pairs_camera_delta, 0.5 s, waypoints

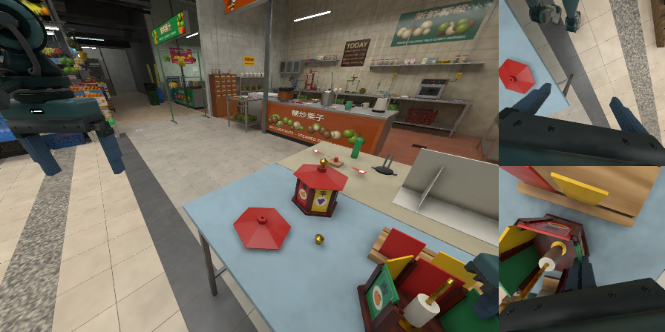R 442 272 310, -1 88 48, 94 17 -29, 3. L -311 2 314, 0 88 48, -100 2 -4, 110. Base. Camera 527, 0 -88 -48

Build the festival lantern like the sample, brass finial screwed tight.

R: position x=+1 y=+6 z=+3 rotation rx=+0.0 ry=+0.2 rz=-0.1 grip=-2 | L: position x=+0 y=+0 z=+0 | base forward=+0 left=+0 turn_left=+0.0
